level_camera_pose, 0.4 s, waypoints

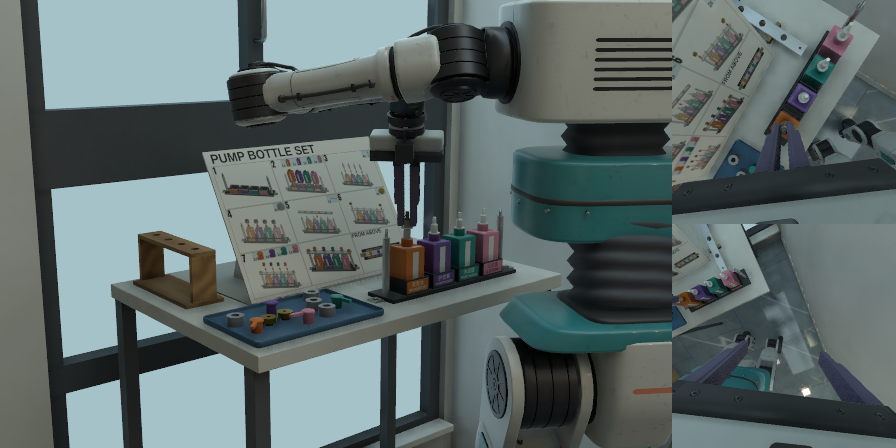R 575 44 1566, 0 100 0, 99 0 12, 128. L 132 320 1563, 4 98 19, 98 0 -19, 11. Base. Camera 465, 0 21 98, 100 0 0
R644511641500600500599500512128 L533580641504598519598500481011 B500500500

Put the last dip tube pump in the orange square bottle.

R644511642 L533584641503598519598500481000
